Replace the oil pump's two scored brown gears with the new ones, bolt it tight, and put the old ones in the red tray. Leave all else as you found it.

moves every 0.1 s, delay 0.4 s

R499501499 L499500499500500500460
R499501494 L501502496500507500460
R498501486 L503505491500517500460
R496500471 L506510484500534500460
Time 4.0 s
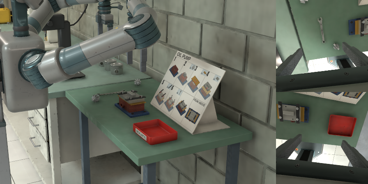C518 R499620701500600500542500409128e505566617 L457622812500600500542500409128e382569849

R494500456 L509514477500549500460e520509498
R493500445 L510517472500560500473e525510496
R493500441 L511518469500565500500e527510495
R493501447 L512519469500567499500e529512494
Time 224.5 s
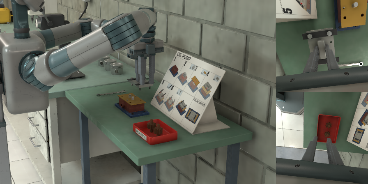C518 R509629672500600500591500542030e489561589 L500660789501600501411501454021e428599833

L487500433499501500500e527496471
L489504445
L491508460
L494510478
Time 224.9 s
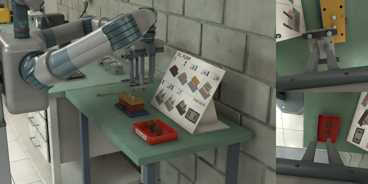C518 R510629672500600500591500542030e489561589 L495658768500600501411501454021e435597827

L496510491
L498507498
hold
hold
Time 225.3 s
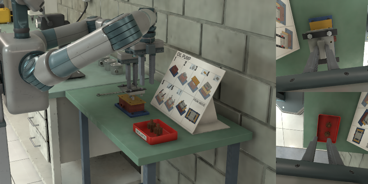C518 R510629672500600500591500542030e489561589 L492660752500600500411500455021e442597820

hold
hold
L499499500
L499500500
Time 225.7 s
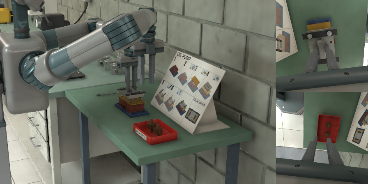C518 R510629672500600500591500542030e489561589 L492662751500600500411500455021e442598820

L499502500
L499504500
L499505500
L499505500
L499505500
L498505500
L499506500
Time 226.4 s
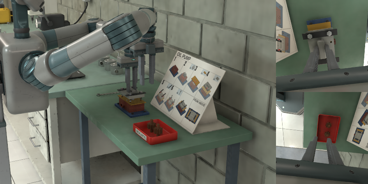C518 R510629672500600500591500542030e489561589 L492663751500600500411500455021e442599820

L499506500
L499505501
L499505501
hold
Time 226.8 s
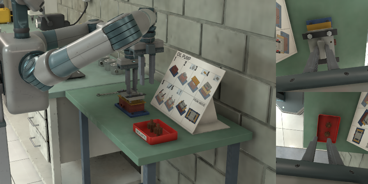C518 R510629672500600500591500542030e489561589 L492666751500600500411500455021e442601820

hold
hold
L499501500500500500515
hold
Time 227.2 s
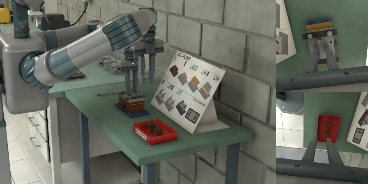C518 R510629672500600500591500542030e489561589 L492668751500600500411500455021e442602820

hold
hold
hold
hold
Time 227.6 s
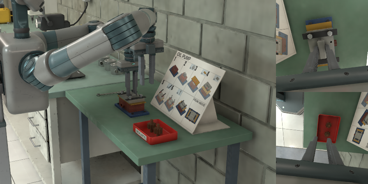C518 R509629672500600500591500542030e489561589 L492668751500600500411500455036e442602820

L498497500
L499492500500499500485
L500486499500495500500
L502483498500488500500
L505485496500472500500e503486494
L508490494500455499500e505485491
L509496493500443500500
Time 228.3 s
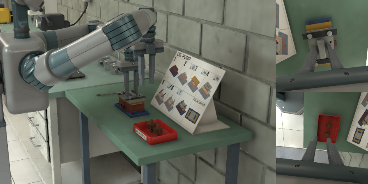C518 R510629672500600500591500542030e489561589 L492667751500600500411500455021e442601820

L510499493500438500500
L510500493500437500500
L511500493500436500500
L510500492500436500500e508492487
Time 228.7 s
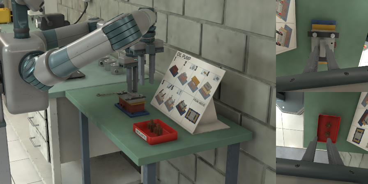C518 R509629672500600500591500542030e489561589 L494662750500600500432500426021e444597817

L511499492500436500500e506491489
L510500492500437500500e507490487
L510501493500439500500
L508505494500451500500
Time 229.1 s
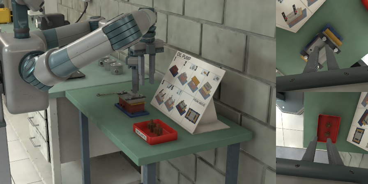C518 R509629672500600500591500542030e489561589 L499662747499600500509500400021e446595813

L506510496500465499500
L502512498500481499500
L500512500
L499508500
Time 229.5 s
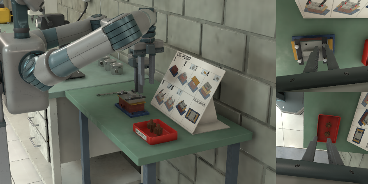C518 R510629672500600500591500542030e489561589 L502662744499600500572501430021e448592809

L499504500500500500500
hold
hold
hold
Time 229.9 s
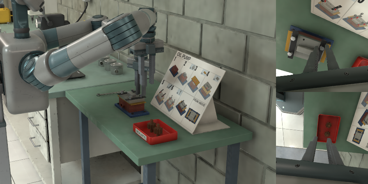C518 R510629672500600500591500542030e489561589 L503666744500600500583500444021e449594809

L499500501500500500479
hold
hold
hold
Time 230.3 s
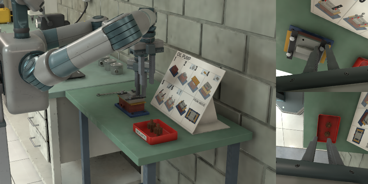C518 R510629672500600500591500542030e489561589 L503666744499600500582501443021e449594809

L499500500500504500500
L499501500500523500500
L499501500500545499500
L499501500500562500500e500505501
L499501500500569500500
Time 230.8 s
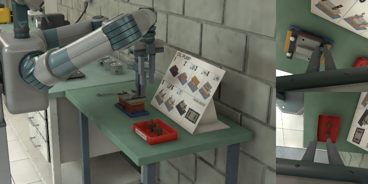C518 R509629672500600500591500542030e489561589 L503666744499600500581501441012e449594809

L499501500500570500500
L499501500499571500500e501506500
L500501500499571500500
L500501500499571500500
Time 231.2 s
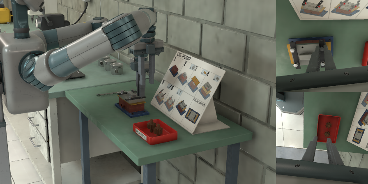C518 R509629672500600500591500542030e489561589 L503666744499600501534501406012e450596809

L500501500500570499500
L500501499500570499500e500505501
L499501499500570499500
L499501499499571500500
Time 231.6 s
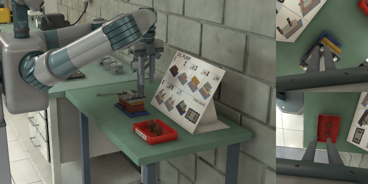C518 R509629672500600500591500542030e489561589 L503666744499600500445500417012e450599809

L499501499499571500500e501504499
L499501499499571500500
L499501499499570500500
L499501499499570500500
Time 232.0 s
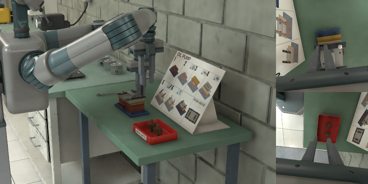C518 R509629672500600500591500542030e489561589 L503666744500600501403500474012e450600809

L499501499499571500500e501503499
L498501499499571499500
L498501499499571499500
L498501499499570500500
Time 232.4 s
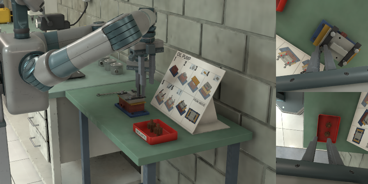C518 R510629672500600500591500542030e489561589 L504666744500600500416500553012e450602809

L498501499500570500500e501503499
L498501499500567500500
L498501499500548500500
hold
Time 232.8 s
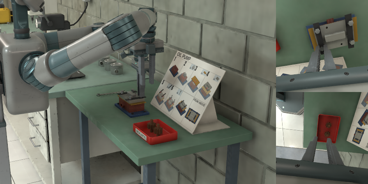C518 R510629672500600500591500542030e489561589 L504666744500600500483500598012e450604810

hold
L498500500500502500500
hold
hold
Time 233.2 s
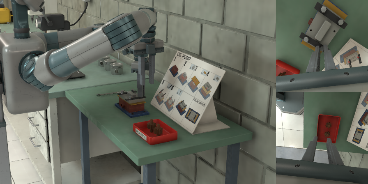C518 R510629672500600500591500542030e489561589 L504666744500600500543500590012e450604809

hold
L498500500500499500510
L498500500500499500509
hold
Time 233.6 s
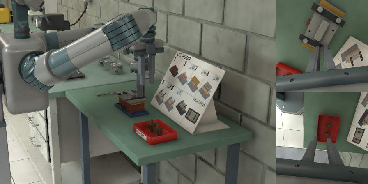C518 R510629672500600500591500542030e489561589 L504666744500600500544500590012e450604810

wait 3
L499501500500487500500
L499501501500465500500
L499501501500443500500e499496501
L499500501500432500500
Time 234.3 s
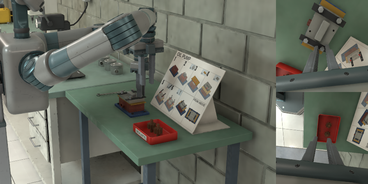C518 R509629672500600500591500542030e489561589 L503666744500600500544500590021e450604810

L499500500500428500500
L499500500500428500500e500494499
L499501500500427500500
L499500501500427500500
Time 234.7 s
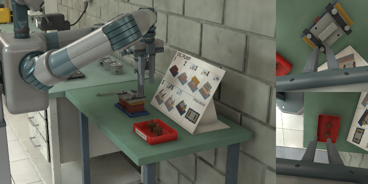C518 R510629672500600500591500542030e489561589 L504666744500600500493500600021e450603810

L498501500500427500500
L498500501500427500500e499495501
L498501500500428500500
L499500500500428500500
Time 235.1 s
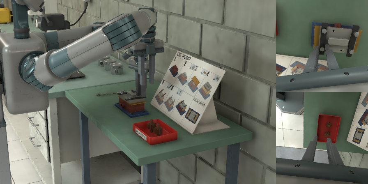C518 R510629672500600500591500542030e489561589 L504666744500600500420500560021e450602809

L499501500500428500500e500495499
L499500500500427500500
L499500501501427500500
L498500500500427500500e500494499
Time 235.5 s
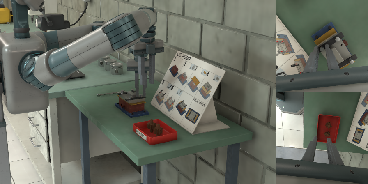C518 R510629672500600500591500542030e489561589 L503666744500600500402500479021e450601810

L498501500500427500500
L499501500500427500500e499493500
L499501501500427500500
L499500501500428500500e500491498
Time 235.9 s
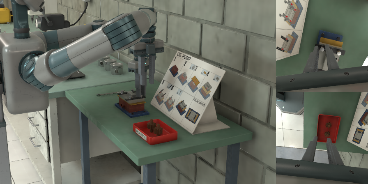C518 R510629672500600500591500542030e489561589 L503666744500600501461501408021e450599809

L499500500500428500500
L499500500500427500500
L498500500499427500500e498492501
L499500501500430500500
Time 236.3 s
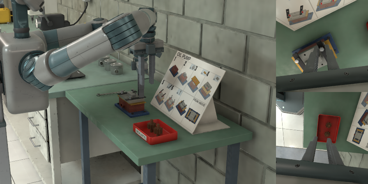C518 R510629672500600500591500542030e489561589 L503666744500600501544501410021e450597809

L499500501500438500500
L499501500500452500500
L499501500500471499500
L498500500500487499479
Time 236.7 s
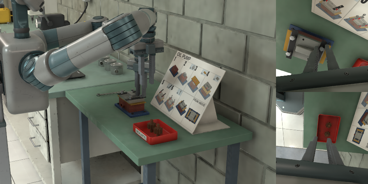C518 R510629672500600500591500542030e489561589 L503666744499600500593501464021e449594809

hold
hold
hold
L499500500500511500500
